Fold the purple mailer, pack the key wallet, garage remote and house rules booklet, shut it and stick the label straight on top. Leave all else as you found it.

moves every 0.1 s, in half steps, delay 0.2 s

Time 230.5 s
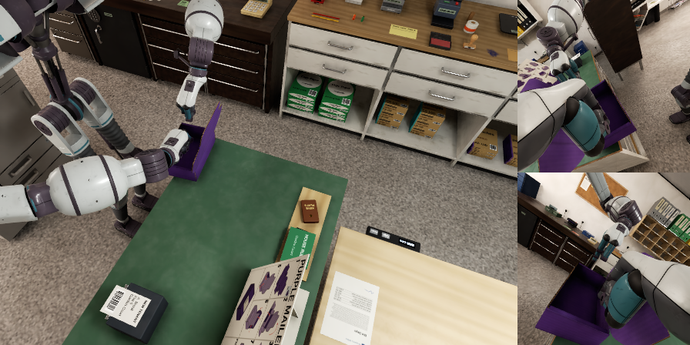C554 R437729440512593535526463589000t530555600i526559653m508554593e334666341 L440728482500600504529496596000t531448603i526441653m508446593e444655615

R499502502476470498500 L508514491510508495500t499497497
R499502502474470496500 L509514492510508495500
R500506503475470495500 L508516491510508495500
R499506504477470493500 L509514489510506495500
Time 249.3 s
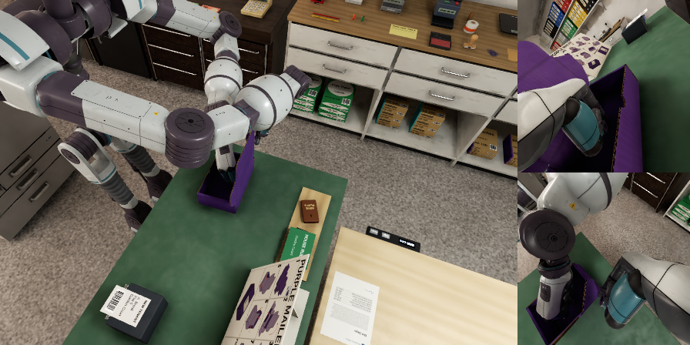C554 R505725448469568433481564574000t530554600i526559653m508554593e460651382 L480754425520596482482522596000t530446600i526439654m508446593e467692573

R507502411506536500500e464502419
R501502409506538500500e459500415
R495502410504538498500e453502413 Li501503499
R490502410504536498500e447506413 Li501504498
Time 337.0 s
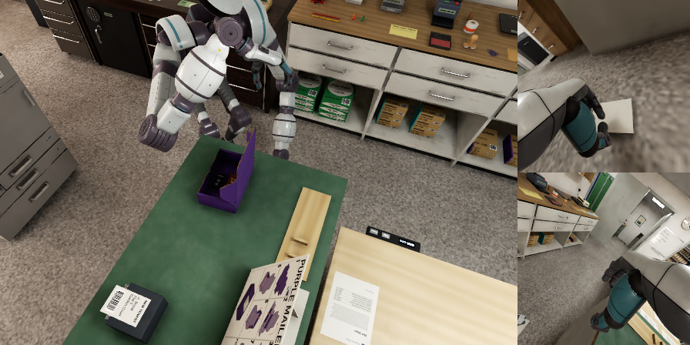C554 R516698498517598490598482494080t521508653i530608654m506608655e411727458 L552959551500600500461500592000t524458633i527429635m508446593e550821654

L501500508500528500500
L500500506499526502500
L501500508500526503500
L499500507502528501500
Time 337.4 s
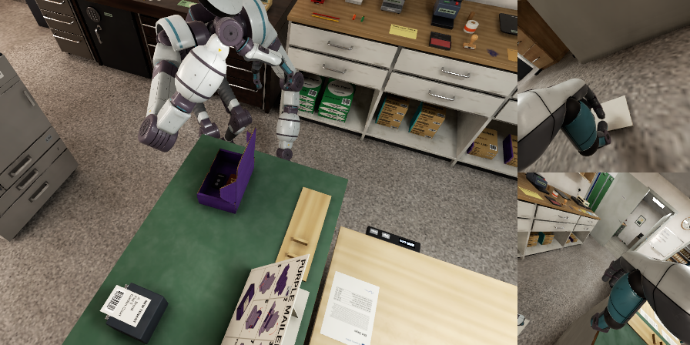C554 R516698498517598490598482494080t521508653i530608654m506608655e411727458 L552958553501600500479500598000t524456633i527429635m508446593e556818652

L502498507500528500500
L501500508500526500500
L500500506502518501500
L500500500
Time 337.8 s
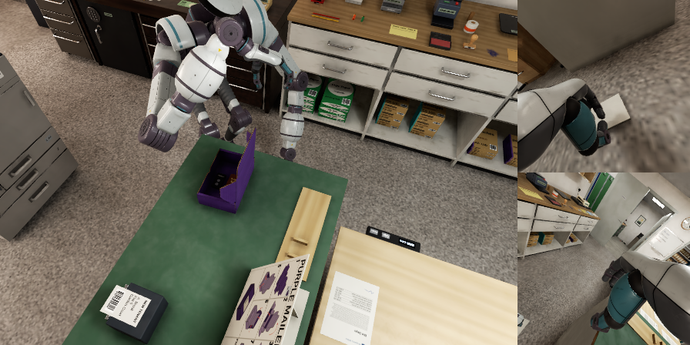C554 R516698497517598490598482494080t521508653i530608654m506608655e411727458 L552958554501600500499500600000t524455633i527429635m508446593e562815650

L500500500500502503500
hold
L500500500500500500500
hold
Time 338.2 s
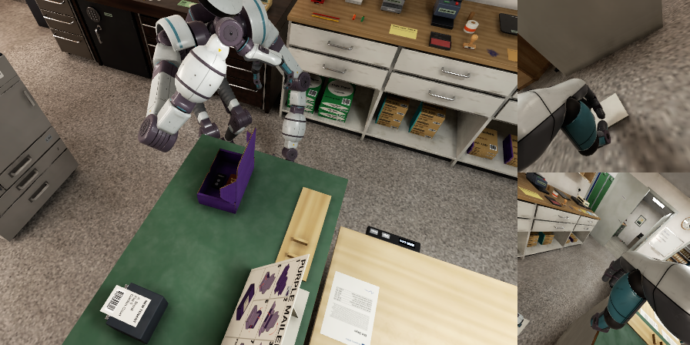C554 R516698498517598490598482494080t521508653i530608654m506608655e411727458 L552958555500600500505500600000t524455633i527429635m508446593e564813648

Li501503501m500505499
Li502506501m500501504
Li501491505m500497508
Li502489505m500497508
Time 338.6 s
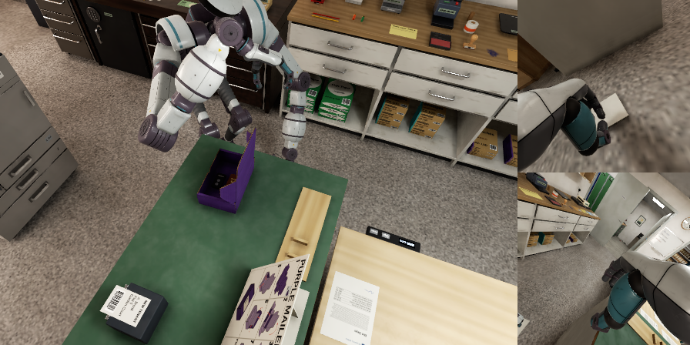C554 R516698498517598490598482494080t521508653i530608654m506608655e411727458 L552958555500600500505500600000t524455633i528430636m508448593e564813648

Li501489505m499497508
Li502488504m499496508
Li501488504m499496508
Li501488503m500495508
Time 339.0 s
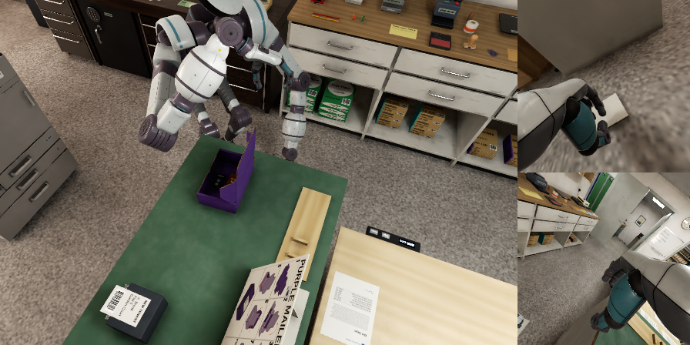C554 R516698498517598490598482494080t521508653i530608654m506608655e411727458 L552958555500600500505500600003t524455633i530421642m507445603e564813648

Li500488503m500495508
Li500487502m500494508
Li500487501m500494508
Li500487501m500493507
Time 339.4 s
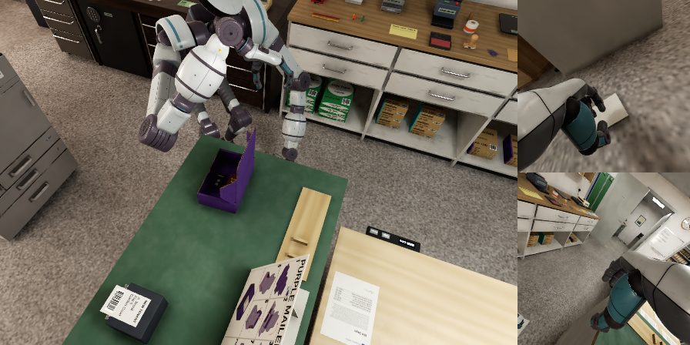C554 R516698498517598490598482494080t521508653i530608654m506608655e411727458 L552958555500600500505500600014t524455633i531405646m507439613e564813648

Li501487500m500493507
Li501489500m500492507
Li500492500m500492507
Li500495501m500492506
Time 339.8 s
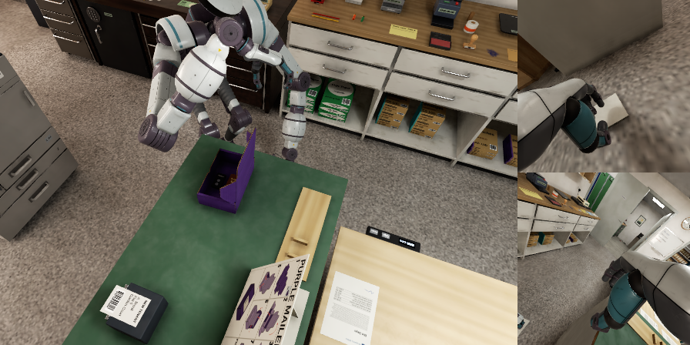C554 R516698498517598490598482494080t521508653i530608654m506608655e411727458 L552958555500600500505500600026t524456633i531388647m507430622e564813648

Li500496501m500491506
Li500496501m500491506
Li500496501m500490505
Li500496500m500490505
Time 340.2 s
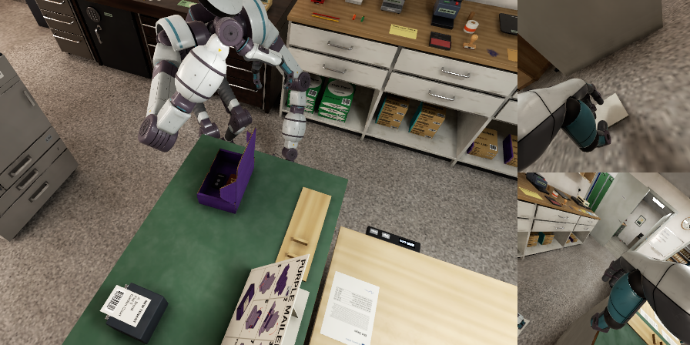C554 R516698498517598490598482494080t521508653i530608654m506608655e411727458 L552958555500600500505500600034t524454634i531381648m507420631e564813648

Li500496501m500489504
Li500496500m500489504
Li500496500m499489504
Li500495500m499489503
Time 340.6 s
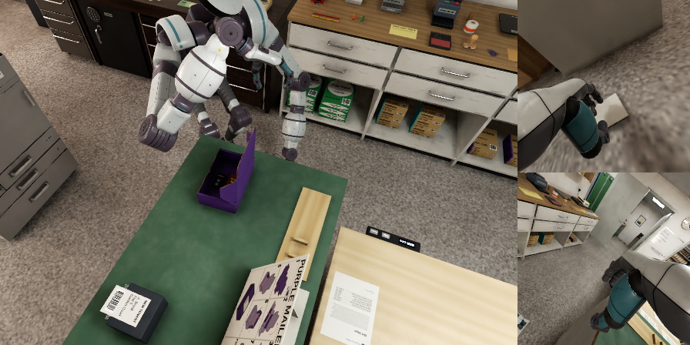C554 R516698498517598490598482494080t521508653i530608654m506608655e411727458 L552958555500600500505500600043t524455633i531376648m507409636e564813648

Lm500488502
Li500496500m500488502
Li500496500m500488501
Li500496500m500490501
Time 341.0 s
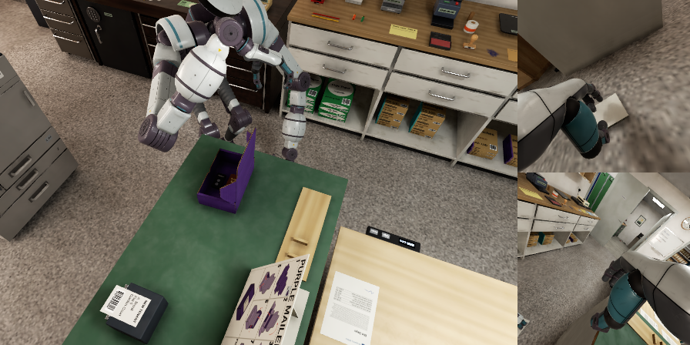C554 R516698498517598490598482494080t521508653i530608654m506608655e411727458 L552958555500600500505500600054t524455633i531370649m506393641e564813648

Li500496499m500492501
Li500495499m500495502
Lm500496502
Li500496499m500496502
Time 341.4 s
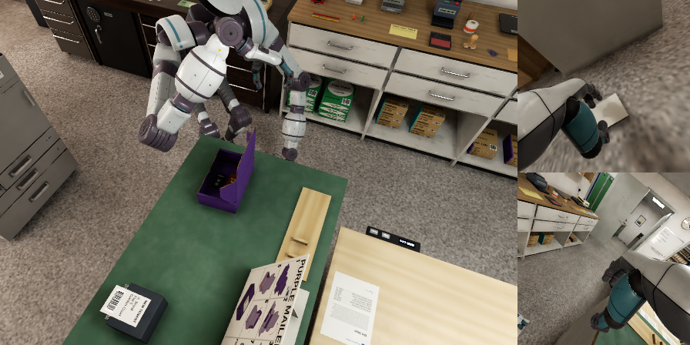C554 R516698498517598490598482494080t521508653i530608654m506608655e411727458 L552958555500600500505500600063t524455633i532365648m506380642e564813648

Li501496499m500496502
Lm500496502
Li501497499m500496502
Li500497499m500496502
Li500497499m500496501
Li500497499m500495501
Li500497499m500495501
